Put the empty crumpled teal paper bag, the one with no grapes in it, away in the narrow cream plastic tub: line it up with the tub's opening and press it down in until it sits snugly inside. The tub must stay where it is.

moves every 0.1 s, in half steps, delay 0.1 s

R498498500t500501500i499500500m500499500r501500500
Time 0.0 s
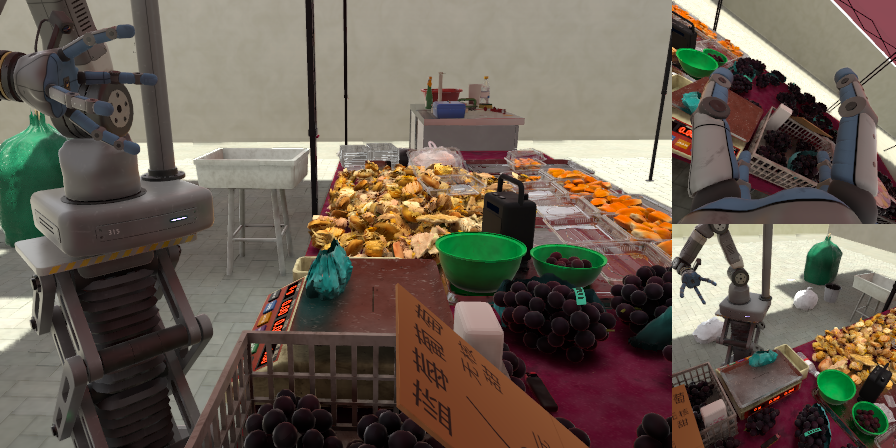C517 R436505418599515500497519402126t500427623i572500623m500572623r428500623e388449465

R505502505500498502500t500512500i488500500m500488500r512500500
R514508509499494506500
R530518519499488512500t500510499i490500499m500490499r510500499
R547530529499480520500t500507499i490500499m500490499r510500499
R559538536498476526500t500506500i489500500m500489500r511500500
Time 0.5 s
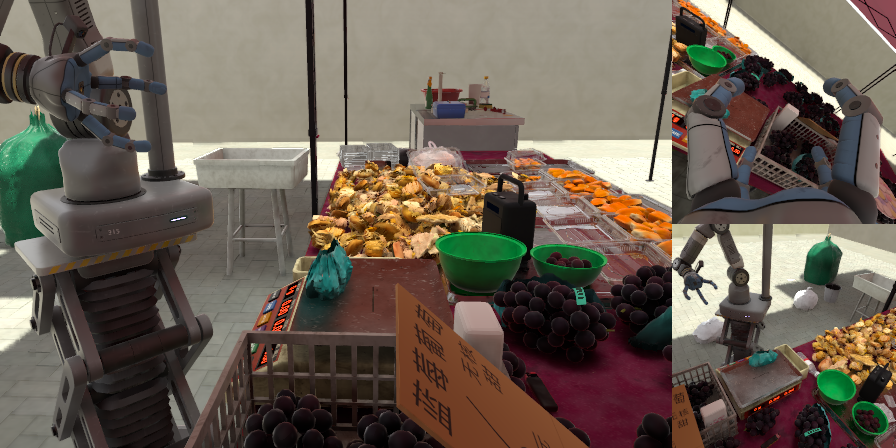C517 R441509421597522506502518402105t500440623i559500623m500559623r441500623e389449465

R563542539498474528500t500505500i488500500m500488500r512500500
R564544542498474528500t500506500i490500500m500490500r510500500
R564544542498474528500t500507500i495500500m500495500r505500500
R565544540498474528500t500508500i496500500m500496500r504500500
R563546539498474526500t500498500
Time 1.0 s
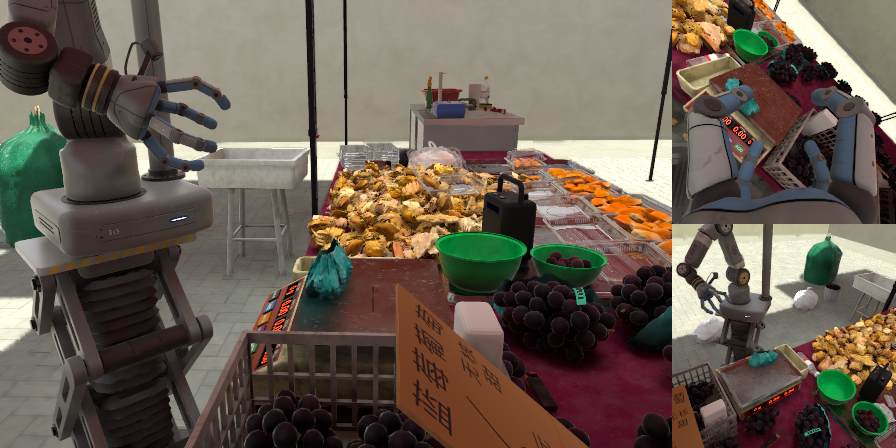C517 R458521432584546528522519404082t500450623i546500623m500546623r454500623e396449465

R564546542498474526500t500502500i489500499m500489499r511500499
R562544541498476528500t500504500i499500500m500499500r501500500
R562546541498474528500t500505500
R562548543498474526500t500503500
R560550543498474526500
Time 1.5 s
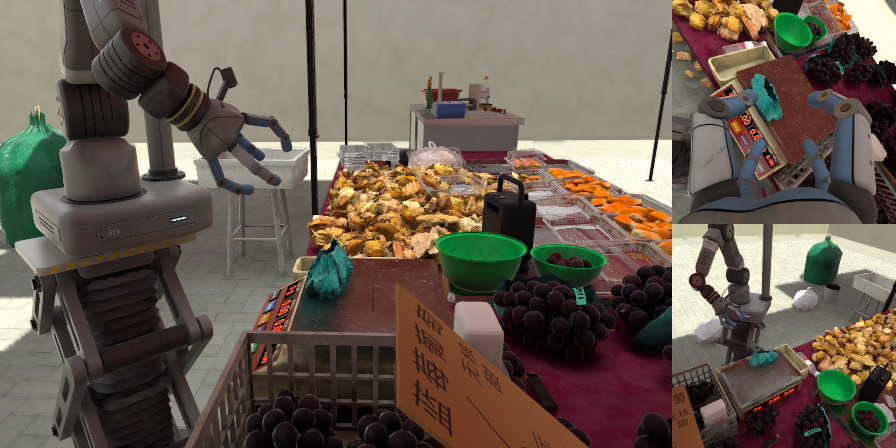C517 R475535444560566545539525411073t500455623i542500623m500542623r458500623e408453460

R558550540498476528500
R556552542498474528500i501500500m500501500r499500500
R556554542498474526500
R549554538498476524500
R537552533497480522500
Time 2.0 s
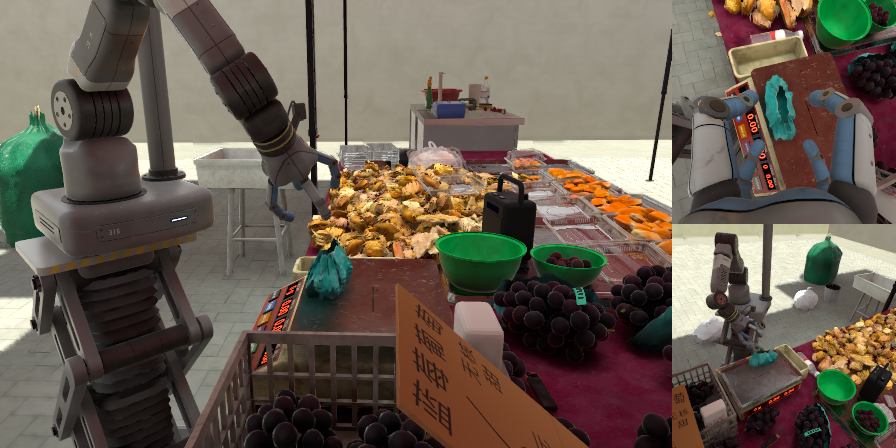C517 R490550455529579554552535422074t500456623i543500623m500543623r457500623e428464457

R523542526498484516500
R511528515500490510500
R503514507
R498502501500498502500
hold
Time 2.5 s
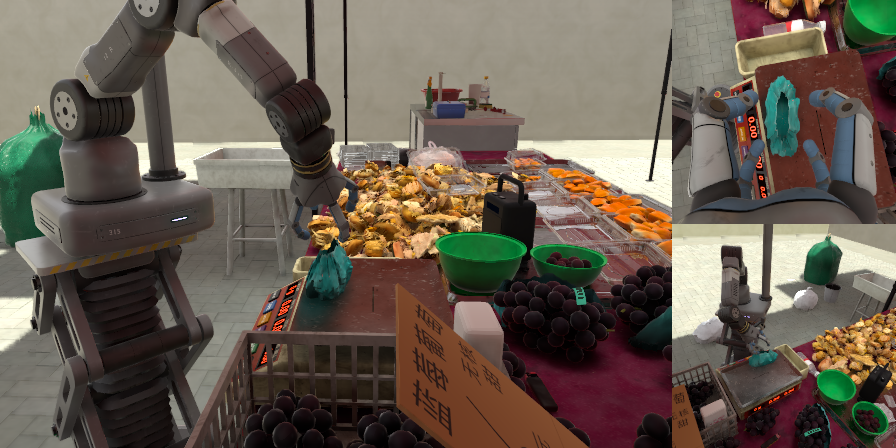C517 R495559460513582556555541427074t500456623i543500623m500543623r457500623e439474457

hold
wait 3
R496494501
hold
hold
R498500500t500501500i499500500m500499500r501500500
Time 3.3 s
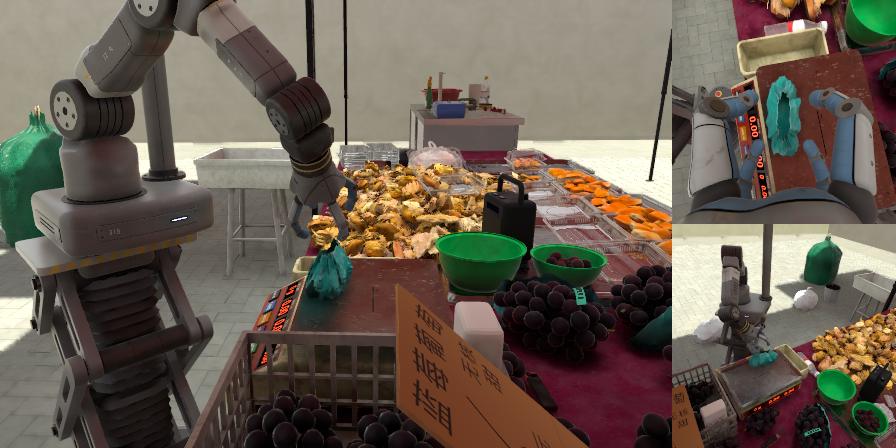C517 R494558460513582556555541427074t500456623i543500623m500543623r457500623e439473457

R497508503t500505500i495500500m500495500r505500500
R498518510
R499530514t500505500i495500500m500495500r505500500
R498540516t500505500i495500500m500495500r505500500
R499540514t500505500i495500500m500495500r505500500
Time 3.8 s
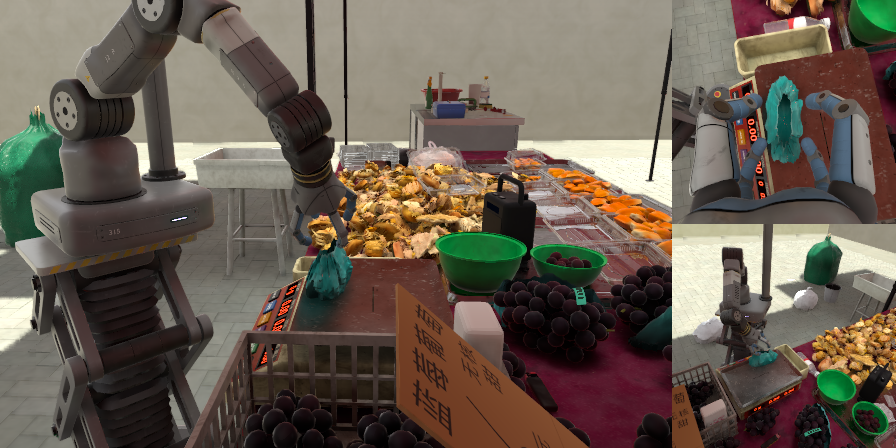C517 R494564462513582556555541427064t500461623i539500623m500539623r461500623e440475457

R498534510t500505500i495500500m500495500r505500500
R497528505t500505500i495500500m500495500r505500500
R498520501t500505500i495500500m500495500r505500500
R498512501t500505500i495500500m500495500r505500500
R498506501t500505500i495500500m500495500r505500500
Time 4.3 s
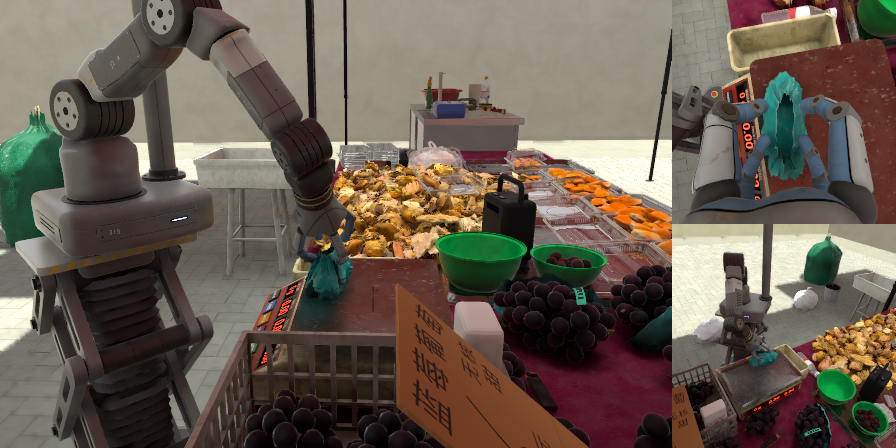C517 R495572463513582556555541427049t500469623i531500623m500531623r469500623e443480456

R498504501t500505500i495500500m500495500r505500500
Rt500505500i495500500m500495500r505500500
Rt500505500i495500500m500495500r505500500
Rt500505500i495500500m500494500r506500500
Rt500505500i495500500m500494500r506500500
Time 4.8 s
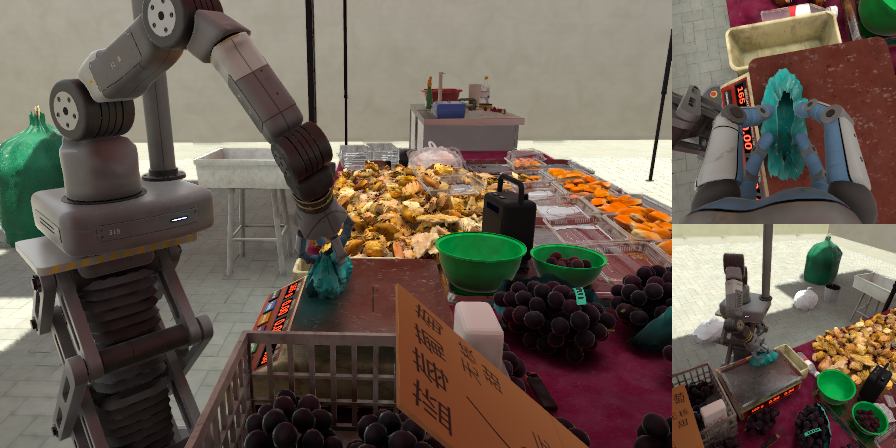C517 R495573464513582556555541427036t500477623i524500623m500527624r473500624e444480456

Rt500505500i495500500m500493499r507500499
Rt500505500i495500500m500492499r508500499
Rt500506500i494500500m500492499r508500499
Rt500506500i493500500m500497499r506500499
Rt500507499i493500499r503500498
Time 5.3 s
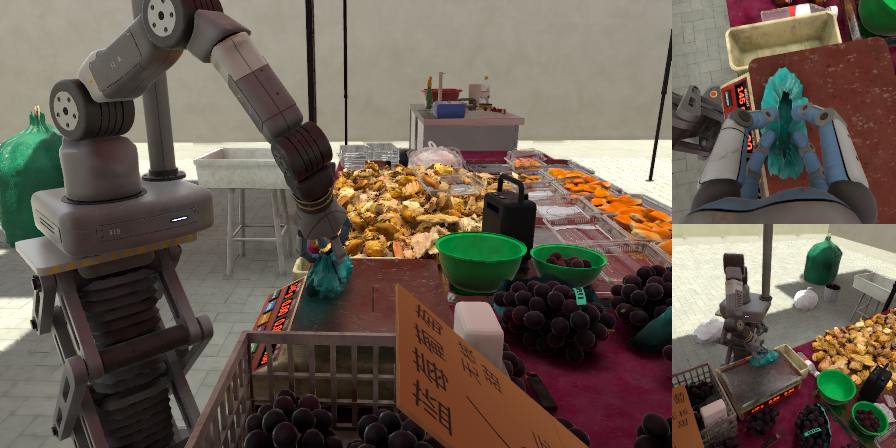C517 R495573464513582556555541427028t500482624i520500624m500524625r476500625e444480456

Rt500508498i491500498
Rt500505498i491500498
Ri495500498m500496498
Rt500510495i487500493m500486494r513500495
Rt500516491i478500487m500477489r522500490
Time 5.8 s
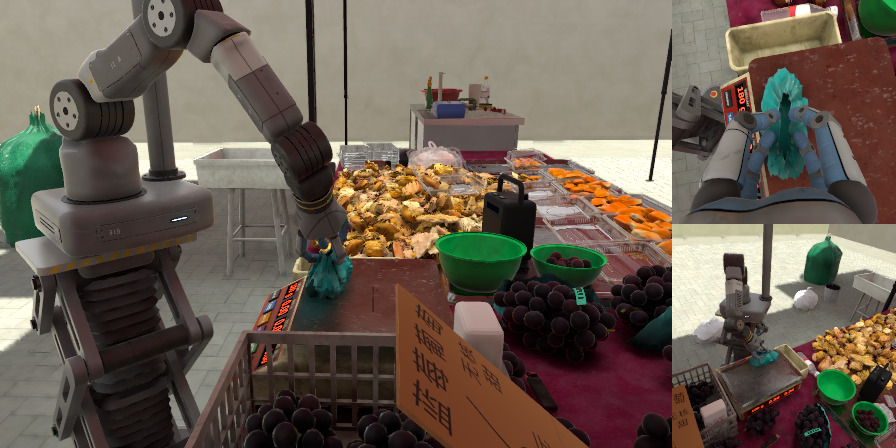C517 R495573464513582556555541427025t500486624i516500625m500524624r477500624e444480456

Rt500520488i473500482m500473486r526500486
Rt500518489i475500484m500478488r522500488
Rt500516490m500481489r519500489
hold
R498492501500502498500
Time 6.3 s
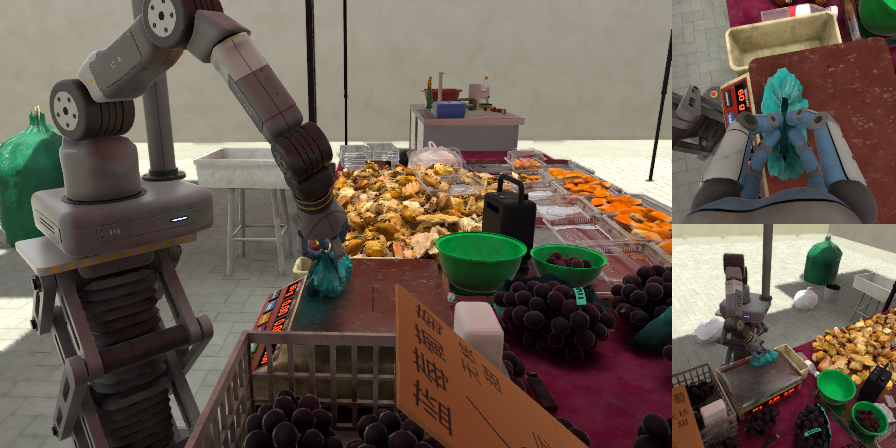C517 R495573464513582556555541427012t500490622i512500622m500515621r485500621e444480456

R498484501500506498500
R498478508500512500500
R501474515500522500500
R501474523500528500500
R502476527500534500500
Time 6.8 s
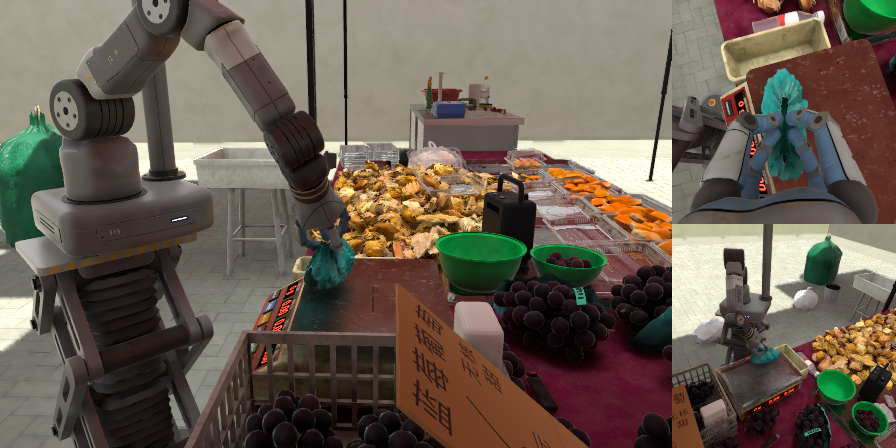C517 R495569466520582554546541421012t500490622i512500622m500515621r485500621e441476458

R503478531501536502500
R503480531501538504500
R504484534501538504500
R504486536499536504500
R503486540499536504500
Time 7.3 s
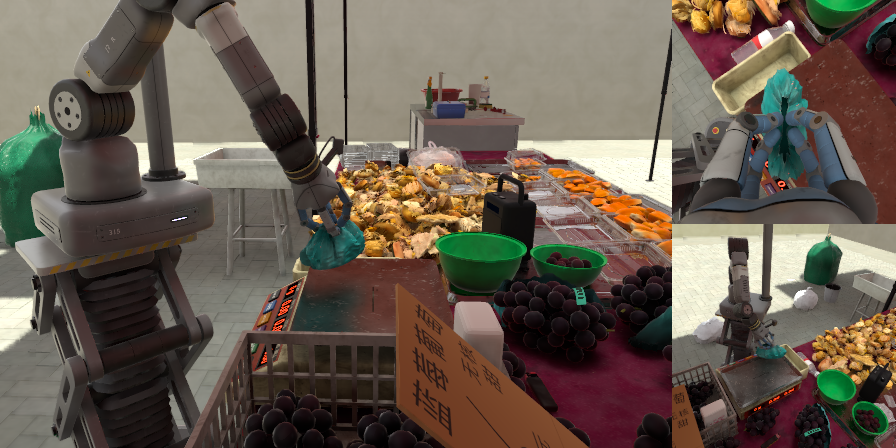C517 R497565474534583545516542411012t500490622i512500622m500515621r485500621e437467465

R503486542499536504500
R505488542498538501500m500482490
R506492545498538501500
R506494546497536503500
R506494546497536503500
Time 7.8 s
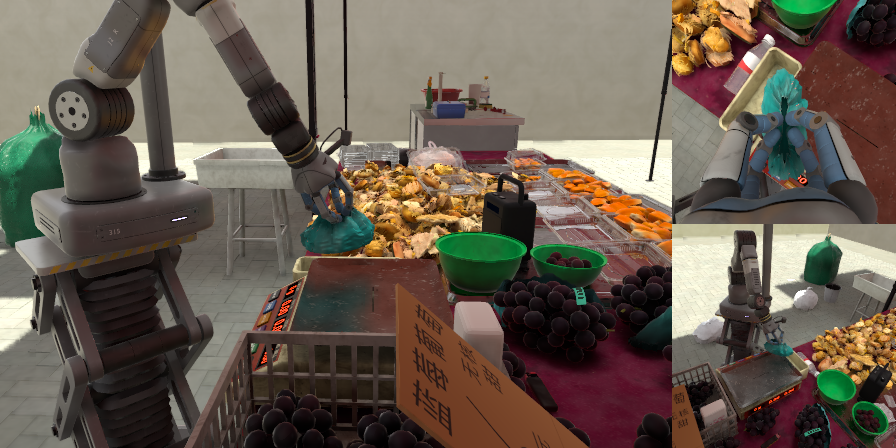C517 R499563485545585529483540410012t500490622i512500622m500515621r485500621e433461476

R508496547497536503500
R507500549499538504500
R507504549497538503500
R506508546498536501500
R506512543498534501500
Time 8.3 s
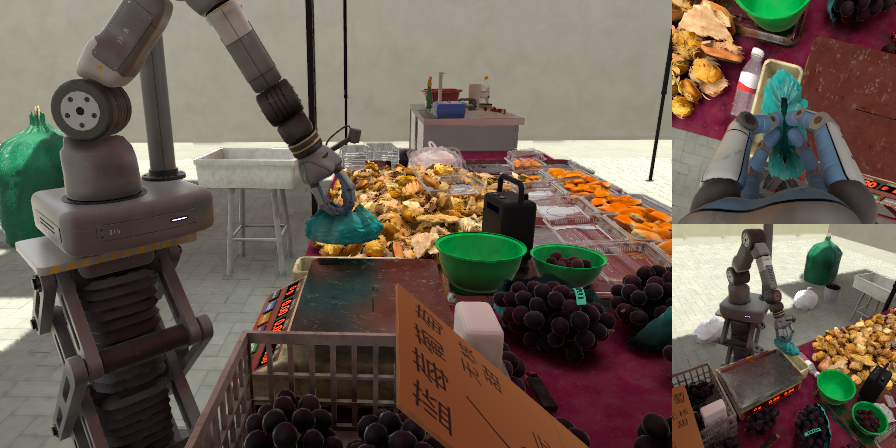C517 R502563497549587510452536420012t500489622i511500622m500515621r485500621e433459487

R505518538498532500500
R501522529498524500500
R500522516498514500500
R499516506500508500500
hold
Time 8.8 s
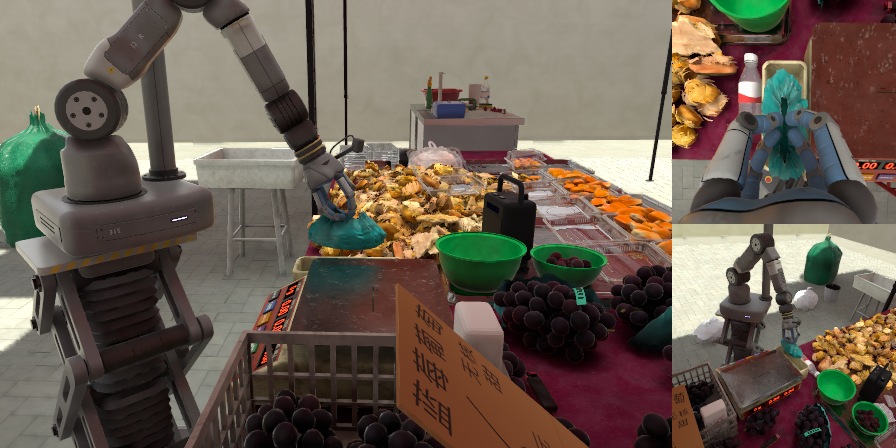C517 R503569505549587498435534432012t500489622i511500622m500515620r485500621e437463496

R498500500
R498498500500500500500
hold
hold
hold
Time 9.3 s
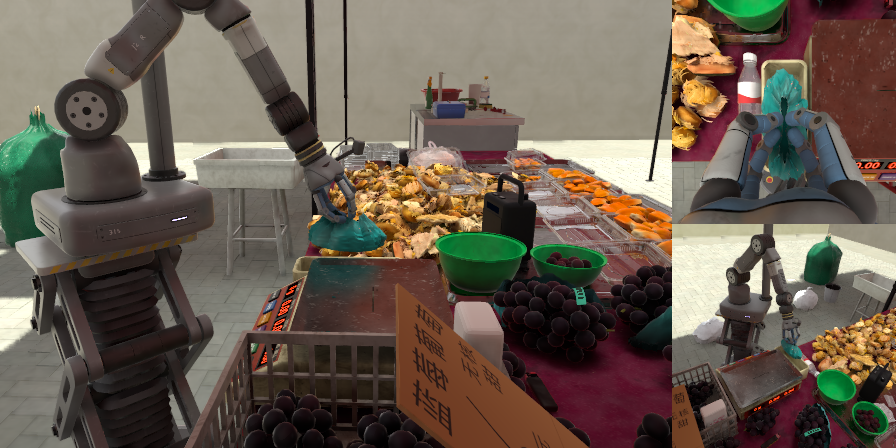C517 R503570505549587497435534433012t500489622i511500622m500515620r485500621e437464497

R498502500
R500506500
R502512500500502500500
R502518500
R502524500500502500500
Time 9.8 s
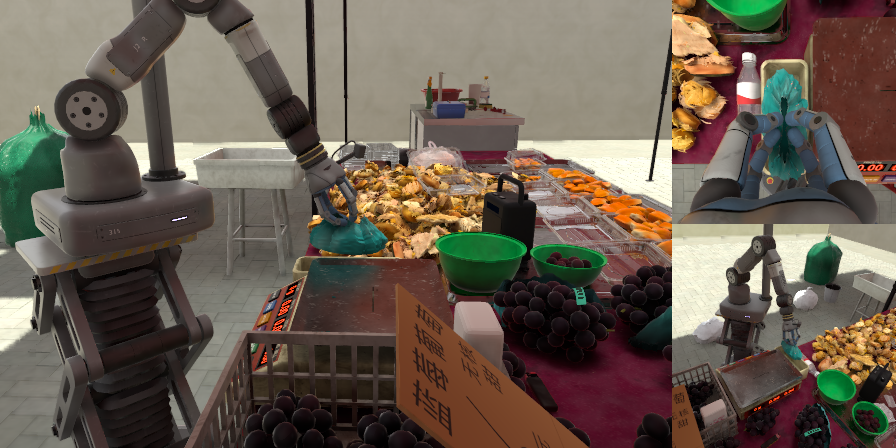C517 R504571505549587497434534433012t500489622i511500622m500515620r485500621e439465497

R500524500500502500500
R500524500500502500500
R498526501500502500500
R498536501
R496544499
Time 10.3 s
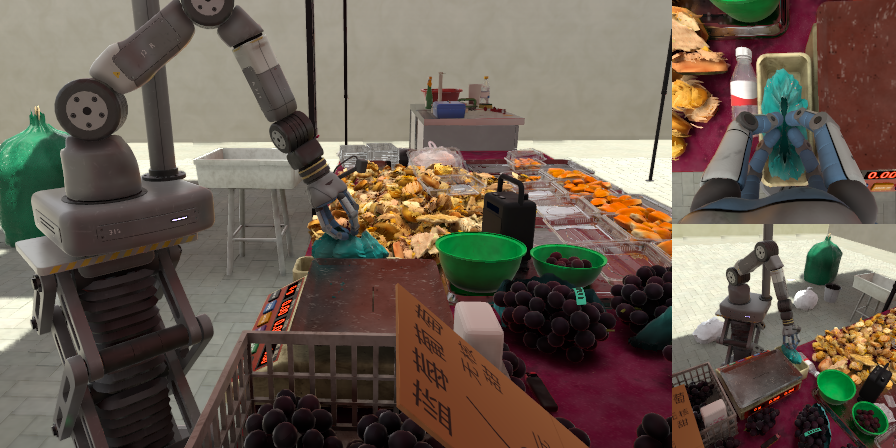C517 R504579505548588496433534434012t500489622i511500622m500515620r485500621e443470499

R496548499
R496546499
R497540497
R499536498
R499530498
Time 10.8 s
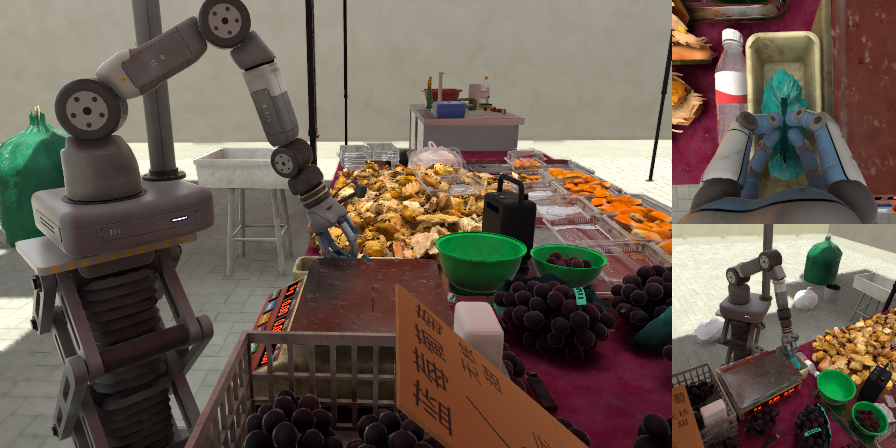C517 R504592505548588496433534434012t500489622i511500622m500515620r485500621e449479500

R496522499
R496514499
R498508500
hold
hold
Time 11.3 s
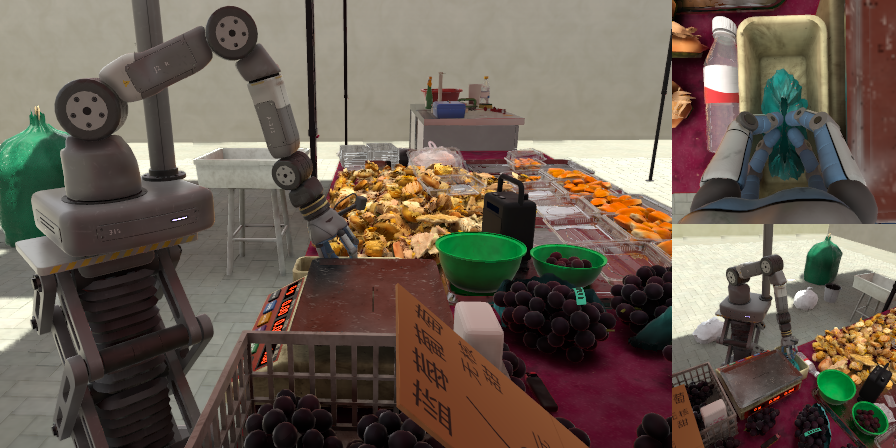C517 R504597505548588496433534434012t500489622i511500622m500515620r485500621e452484501

hold
R498492500t500513492i481500488m500485492r515500492
R498486500t500501497i495500495m500496497r504500497
R498476500t500487500i511500500m500509502r491500502
R498470500t500484500i517500501m500513502r487500502
R498478500t500484501i517500502m500513503r488500502
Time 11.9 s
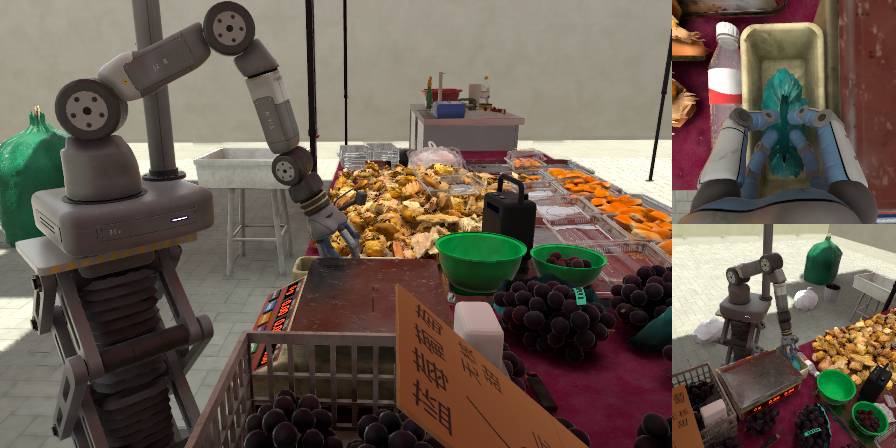C517 R504594505548587496433534434025t500482622i517500622m500520622r479500622e451482500

Rt500492501i511500501m500509501
Rt500498500i504500500m500503500r497500500
hold
Rt500501500i499500500m500499500r501500500
hold
R496498499t500505500i495500500m500495500r505500500
Rr505500500
R494498501500498500500t500505500i495500500m500495500r505500500
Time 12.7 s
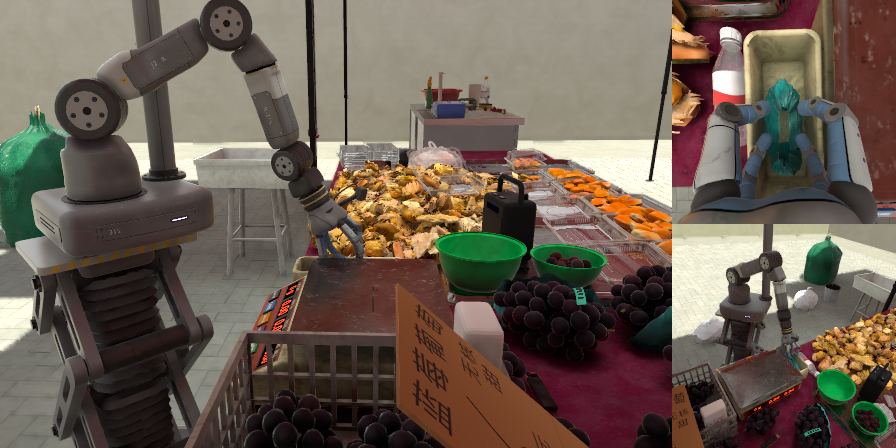C517 R504592505548588496433534434043t500472623i528500623m500528623r472500623e450480500

R492498500500496500500t500505500i495500500m500495500r505500500
Rt500505500i495500500m500495500r505500500
R494496499500498500500t500505500i495500500m500495500r505500500
Rt500505500i495500500m500495500r505500500
Rt500505500i495500500m500495500r505500500
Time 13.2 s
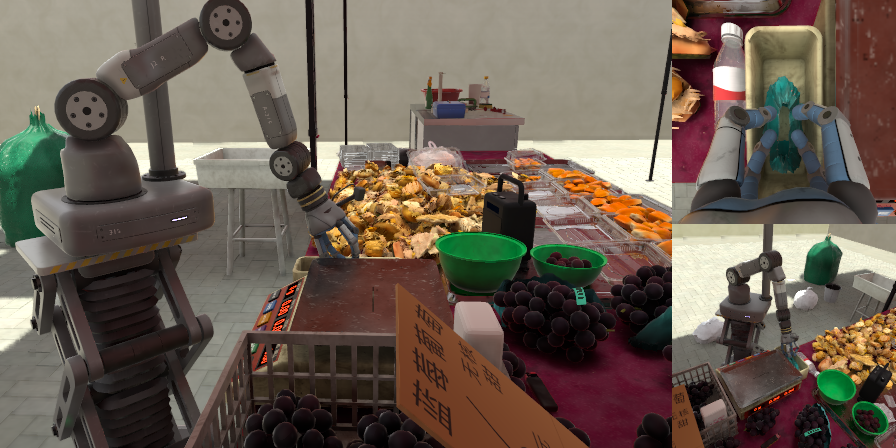C517 R503592505548588497434534433027t500481623i521500623m500521623r479500623e450480500

Rt500505500i495500500m500495500r505500500
Rt500505500i495500500m500495500r506500500
Rt500505500i495500500m500495500r506500500
Rt500505500i495500500m500495500r506500500
R498502500t500505500i494500500m500494500r506500500
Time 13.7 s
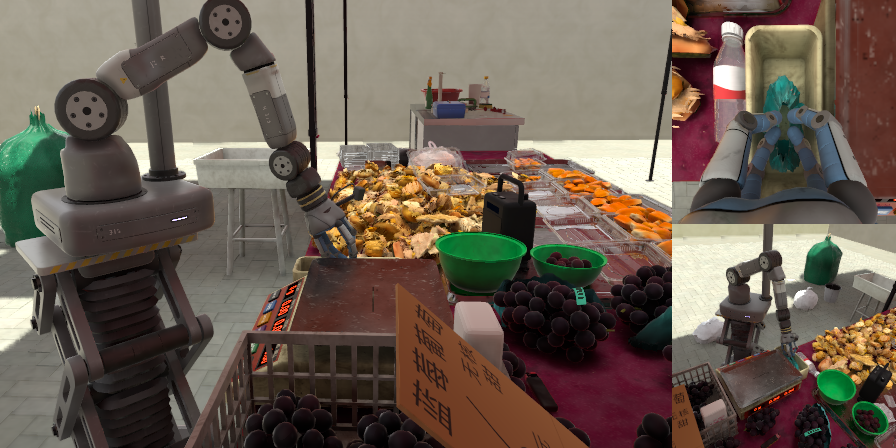C517 R503592505548588497434534433012t500488623i514500623m500514623r487500624e450480500

R498510500t500505500i494500500m500494500r506500500
R498518500t500505500i494500500m500494500r506500500
R498526500t500505500i494500500m500494500r508500501
R498532500t500507499i491500501m500492501r509500500
R496536499t500508499i490500500m500491500r509500499
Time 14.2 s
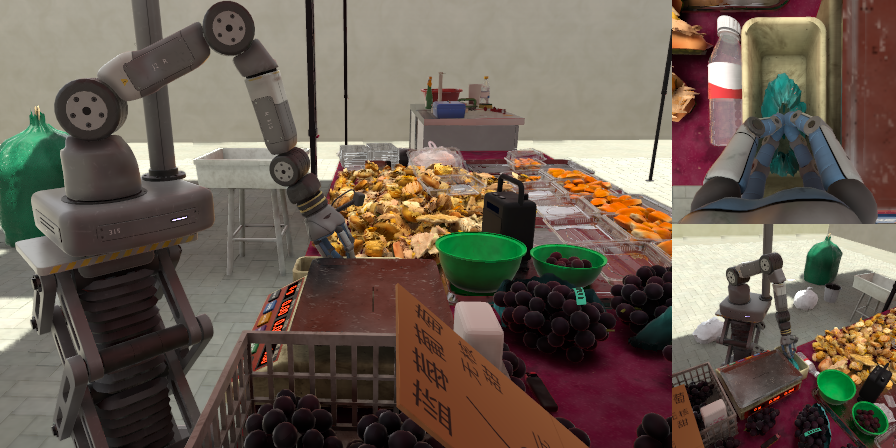C517 R503595505548588497434534433002t500493624i509500625m500509625r492500625e451483500

R496536501t500507497i489500497m500491498r509500497
R498534501t500513492i480500490m500483492r519500491
R496534499t500520487i470500483m500472484r530500483
R496530499t500524484i465500477m500466478r535500477
R496526499
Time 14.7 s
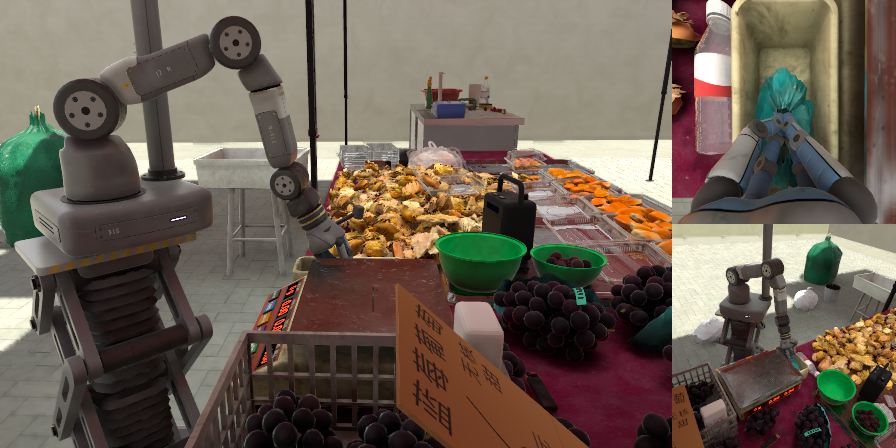C517 R503602505549587497435535433000t500494625i506500627m500505627r495500628e454488501

hold
hold
hold
R496506499
R496494499
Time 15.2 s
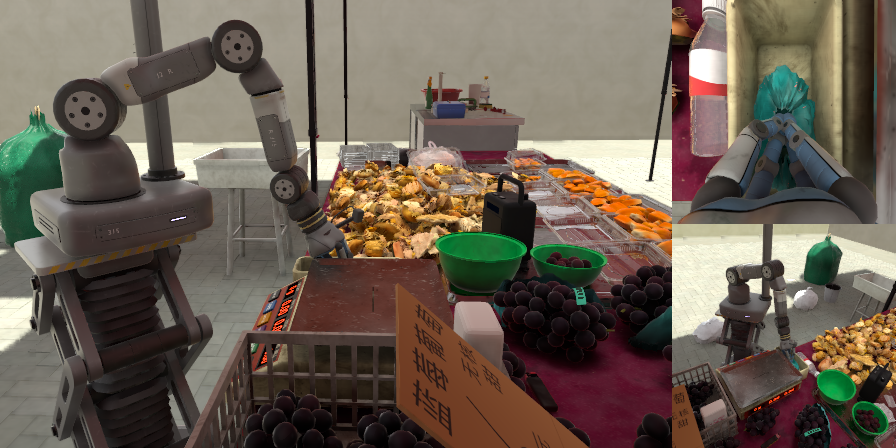C517 R503603505549587497435535433000t500494625i505500627m500505627r495500627e454490501

R498478500
R498462500
R499444498t500523485
R498428500r535500477
R494420499
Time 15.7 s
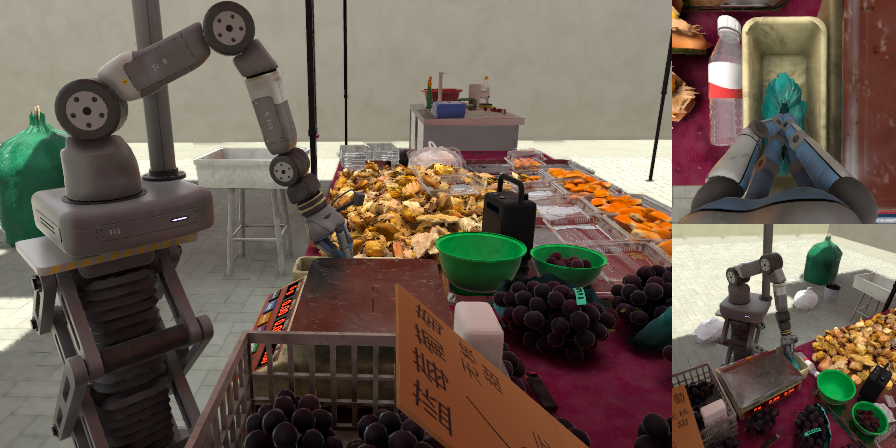C517 R503593505548588497434534433000t500494625i505500627m500505628r495500627e451482500

R490422500
R484430500m500466477
R479438501t500504498i495500498m500495498r506500498
R481452502t500503498i498500496m500497496r502500496
R484466500t500503498i498500496m500497496
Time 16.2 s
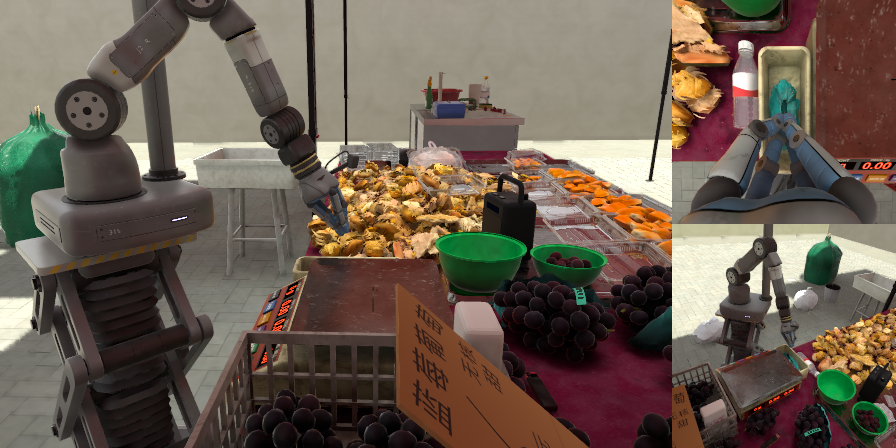C517 R500575505548588497434534433000t500493626i506500628m500507628r494500628e440467498

R490482500t500503497m500497495
Rt500504497i495500496m500496496r505500496
Rt500505497i493500496m500494496r507500496
Rt500506497i491500495m500491496r509500495
Rt500506497m500491496r509500495
hold
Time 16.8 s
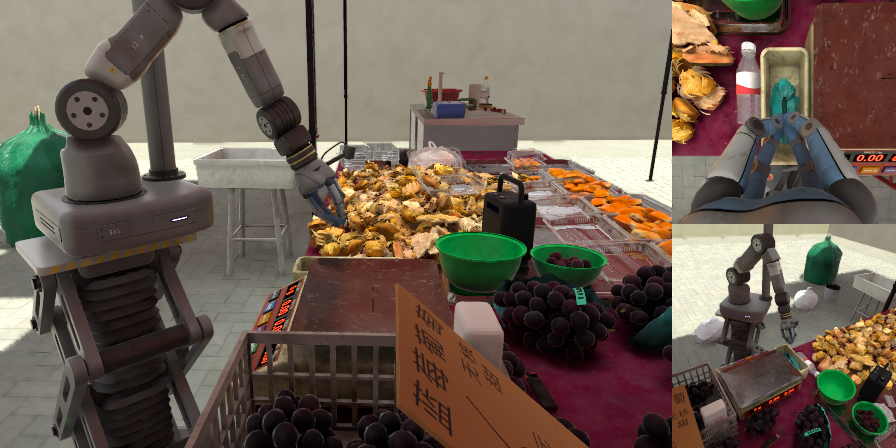C517 R498572505548588497434534433000t500494624i507500625m500507625r493500625e437464498

Rm500492496r508500495
R497500497
Rm500492495
hold
Ri491500495
Rt500505497
Rt500502498i495500496m500495497r505500497
Rt500488500i510500499m500510500r490500500
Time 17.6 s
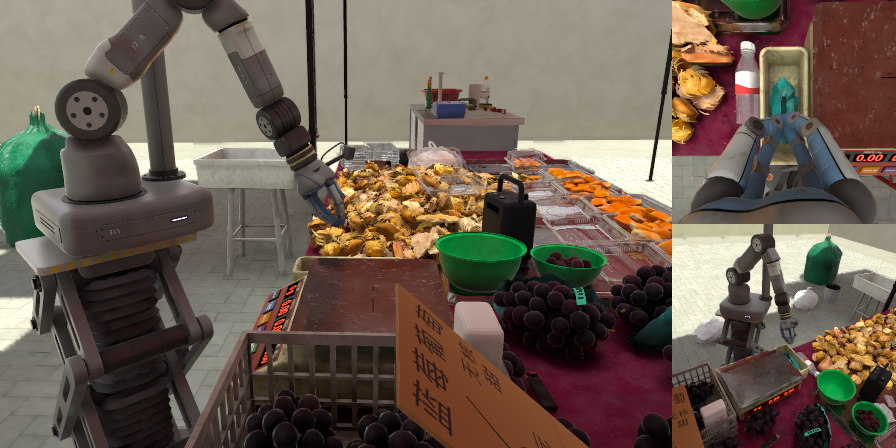C517 R498572505548588497434534433000t500494624i507500625m500507624r493500625e437464498

Rt500476500i526500499m500526500r474500499
Rt500469500i530500499m500530499r470500499
Rt500479499i523500499m500523499r477500499
Ri512500499r488500499
Rt500498499
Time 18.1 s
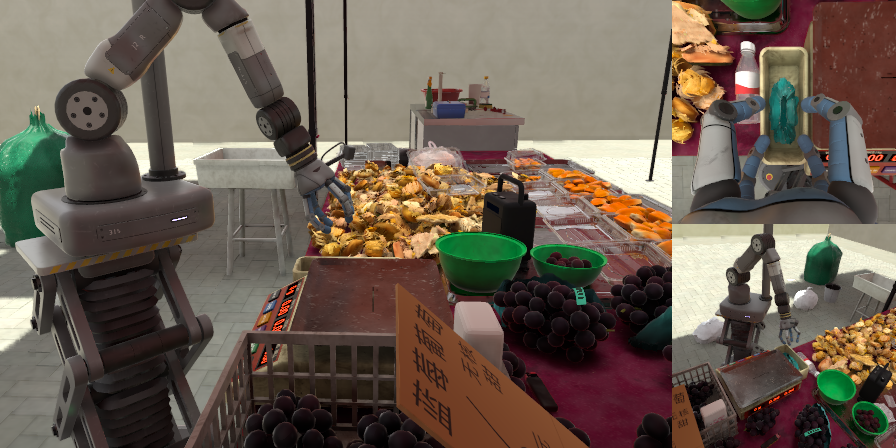C517 R498572505548588497434534433058t500463624i535500623m500535623r465500624e437464498

Ri501500500r499500500
hold
Rm500499500
Rt500501500i499500500r501500500
hold
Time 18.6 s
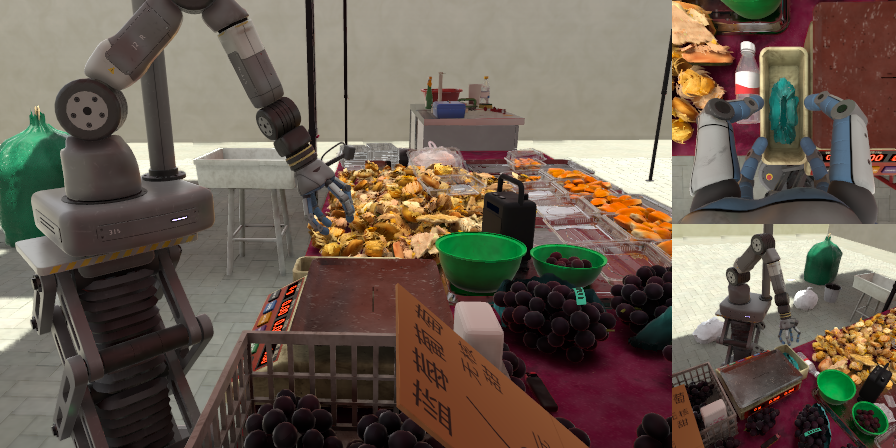C517 R498572505548588497434534433061t500463623i537500623m500537623r462500623e437464498

hold
hold
hold
hold
hold
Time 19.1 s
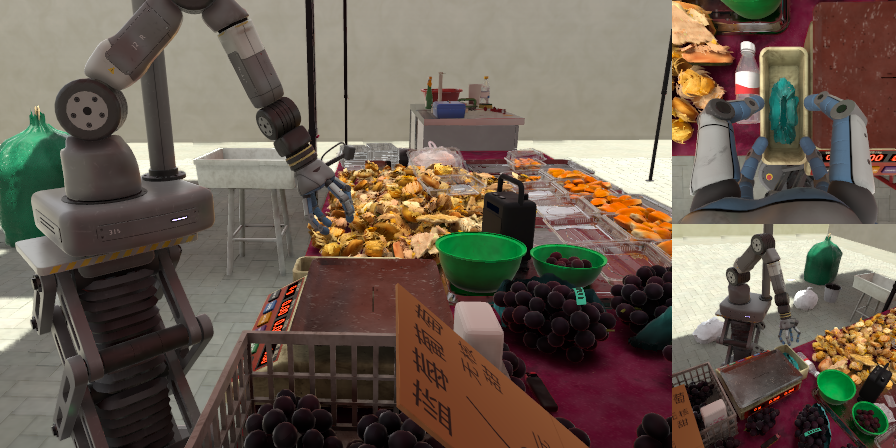C517 R498572505548588497434534433060t500463623i537500623m500537623r463500623e437464498

done
